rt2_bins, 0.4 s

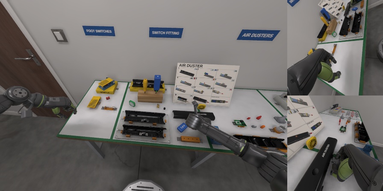R 517 -333 4, 50 -3 -86, -5 -100 1, 7, tips 17 31 107, 18 63 108, 6 43 74, -10 40 66, -22 39 60. L 421 442 141, 0 0 -100, -65 76 0, 18, tips 15 -24 124, 15 -70 125, 6 -43 74, -10 -40 66, -22 -39 60. Base. Camera 104 7 636, 71 5 -70, 7 -100 0

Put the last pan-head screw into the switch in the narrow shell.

0 128 128 124 128 128 128 237 128 128 128 128 128 128 128 128 128 128 128 128 128 128 128 128 128 128 128 128 128 207 128 128 128 128 128 128 128 128 128 128 128 128 128 128 128 128 128 128
